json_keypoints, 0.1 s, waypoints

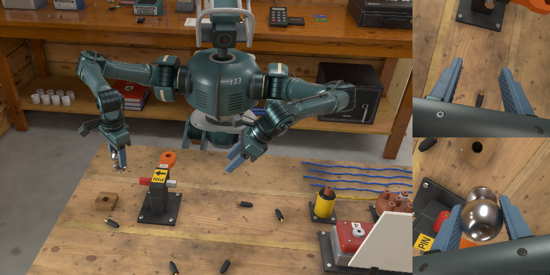R 501 -266 161, 0 0 -100, -66 -75 0, 47. L 516 85 207, 3 -58 -81, -100 -4 0, 49. Base. Camera 1384 143 908, -81 -12 -58, -15 99 1
{"right": {"points": [500.8, -266.2, 280.6, 522.8, -240.7, 160.7, 478.8, -290.9, 160.5]}, "left": {"points": [512.8, 154.9, 304.8, 481.7, 83.5, 207.2, 550.5, 86.5, 207.4]}, "base": [0.0, 0.0, 0.000]}

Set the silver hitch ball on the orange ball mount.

{"right": {"points": [465.2, -225.5, 309.0, 464.6, -196.3, 189.2, 465.0, -253.3, 188.9]}, "left": {"points": [513.1, 155.4, 304.4, 481.6, 83.3, 207.5, 550.4, 86.1, 207.6]}, "base": [-0.4, -0.3, 0.000]}
